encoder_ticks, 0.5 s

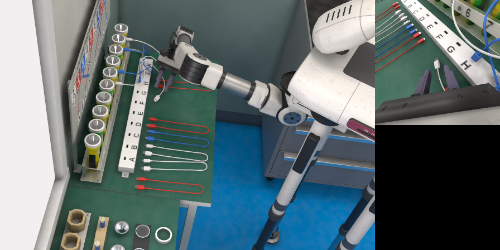R joints -28 106 113 94 93 105 25, 753 14 824, -5 67 -74, 100 6 -1, 32. Torso joints 561. Base. Camera 24 1297 2285, 28 -60 -75, -84 -53 12
1731,3250,3338,3116,3102,3242,2338,32,561,0,0,2048

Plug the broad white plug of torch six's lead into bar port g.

1706,3260,3346,3179,3153,3206,2257,25,561,0,0,2048
